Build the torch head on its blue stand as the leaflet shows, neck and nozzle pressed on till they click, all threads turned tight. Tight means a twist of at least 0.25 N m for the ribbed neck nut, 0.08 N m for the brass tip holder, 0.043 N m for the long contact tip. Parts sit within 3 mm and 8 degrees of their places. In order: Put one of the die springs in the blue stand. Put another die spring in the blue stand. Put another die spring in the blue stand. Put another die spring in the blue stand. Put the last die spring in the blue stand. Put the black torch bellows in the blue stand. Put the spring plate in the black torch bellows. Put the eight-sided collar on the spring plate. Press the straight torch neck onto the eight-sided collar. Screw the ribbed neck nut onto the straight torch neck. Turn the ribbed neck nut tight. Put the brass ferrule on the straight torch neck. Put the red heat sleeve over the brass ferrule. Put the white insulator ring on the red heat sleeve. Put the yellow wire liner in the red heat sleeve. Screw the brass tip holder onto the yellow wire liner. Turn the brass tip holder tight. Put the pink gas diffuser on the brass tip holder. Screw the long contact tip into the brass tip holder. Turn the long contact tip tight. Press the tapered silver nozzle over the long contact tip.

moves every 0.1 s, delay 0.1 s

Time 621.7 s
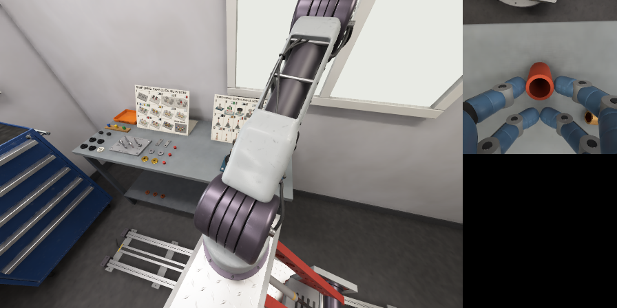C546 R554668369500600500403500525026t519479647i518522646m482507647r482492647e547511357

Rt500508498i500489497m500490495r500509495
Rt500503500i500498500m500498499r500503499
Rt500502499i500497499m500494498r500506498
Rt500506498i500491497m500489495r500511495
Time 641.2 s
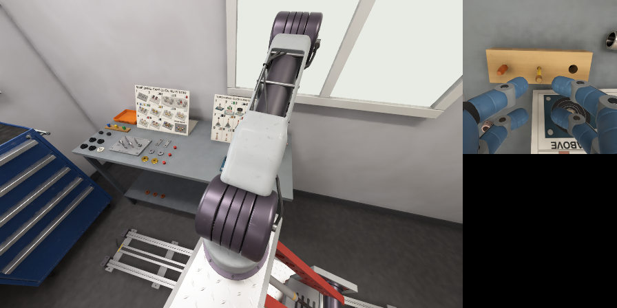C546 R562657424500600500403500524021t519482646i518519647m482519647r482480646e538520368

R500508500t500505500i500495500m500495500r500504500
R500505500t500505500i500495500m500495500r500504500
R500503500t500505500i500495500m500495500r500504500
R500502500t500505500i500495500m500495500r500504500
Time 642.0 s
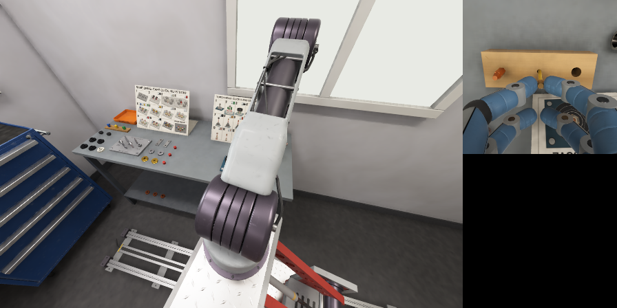C546 R562660424500600500403500525005t519490647i518512647m482507647r482489646e539523369

Rr500504501
Rr500505500
Rt500503499i500496499m500495498r500504498
Rt500508497i500489496m500488495r500509495
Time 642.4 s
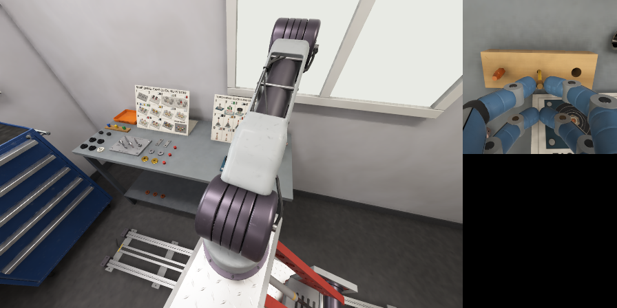C546 R562660424500600500403500524007t519489647i518512647m482506647r482492647e539523369

Rt500512495i500484493m500482491r500515492
Ri500484493m500482491r500516492
R500499500t500511495i500484493
R500493500
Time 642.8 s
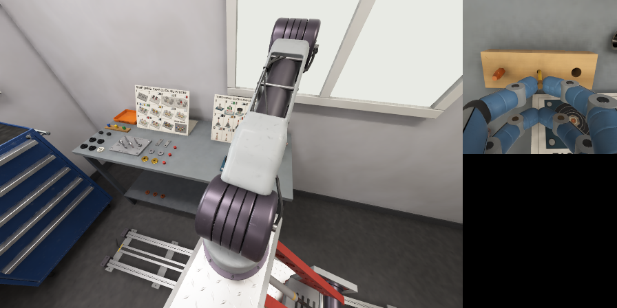C546 R562660424500600500403500524002t519491646i518510646m482503647r482493646e539523369

R500486500
R500477500
R500469500
R500460500
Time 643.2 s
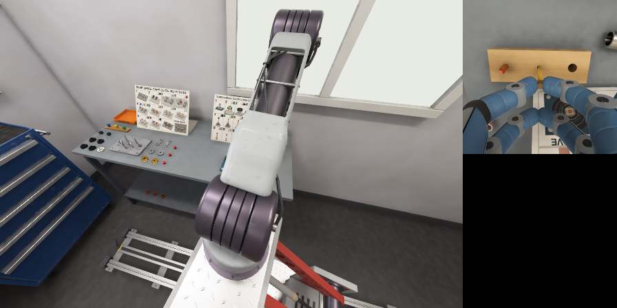C546 R562653424500600500403500524002t519491646i518510646m482503647r482493646e538519367

R500453500
R500448500
R499445500
R499444499
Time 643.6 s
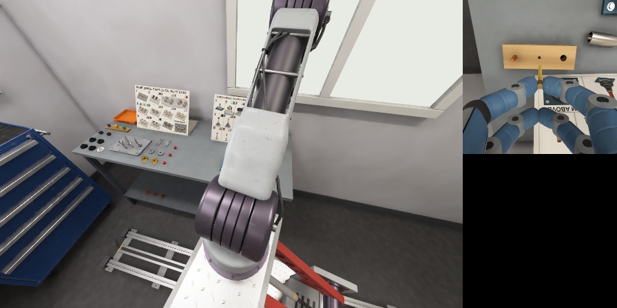C546 R562633424500600500403500525002t519491646i518510646m482503647r482493646e535508360

R498444499
R495444498
R490445497
R485446494
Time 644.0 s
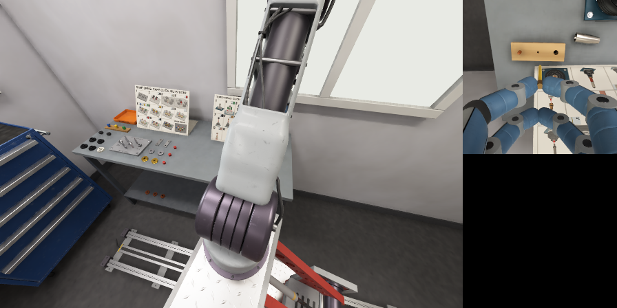C546 R560607423500600500403500524002t519491646i518510646m482503647r482493646e529494348

R480449492
R474452489
R469456488
R465460486
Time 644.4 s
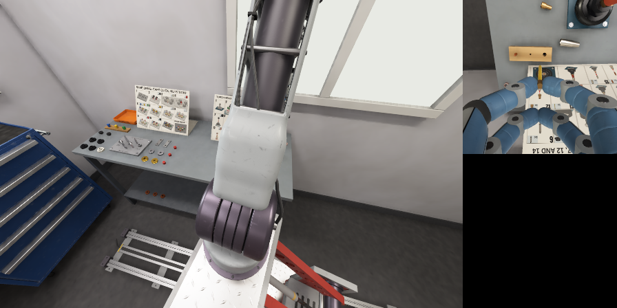C546 R551588420500600500403500525002t519491646i518510646m482503647r482493646e524486340

R461464485
R457468483
R455472482
R453477481
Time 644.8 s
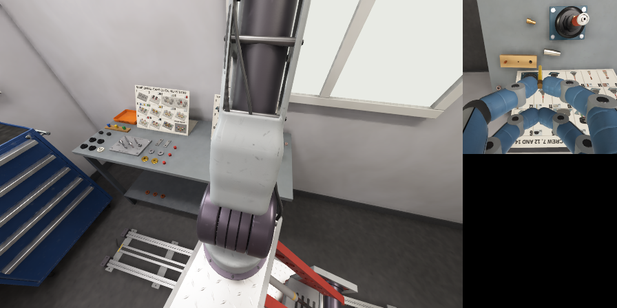C546 R534574413501600500403500525002t519491646i518510646m482503647r482493646e515478328

R451482481
R451495481
R454510482
R465530486
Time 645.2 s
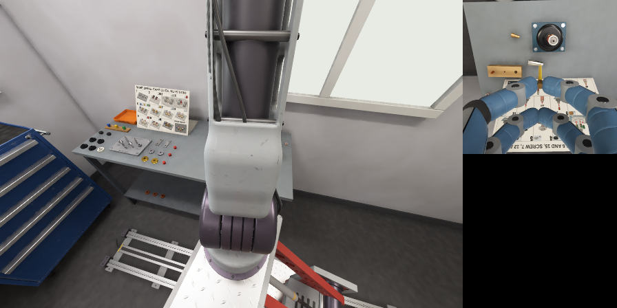C546 R512570405501600500403501525002t519491646i518510646m482503647r482493646e505472316

R478545491
R490554497
R496554499
R499550500
